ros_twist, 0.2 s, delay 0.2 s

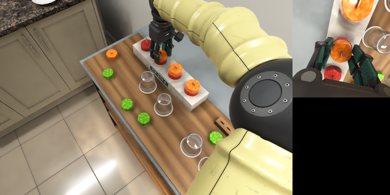R 865 -20 986, 0 0 -100, -87 49 0, 49. Camera 360 -203 1566, 44 23 -87, 41 -91 -3

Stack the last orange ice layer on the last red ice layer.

twist: {linear: {x: 0.001, y: 0.000, z: 0.007}, angular: {x: 0.00, y: 0.00, z: 0.00}}
gripper: {position: 0.061}
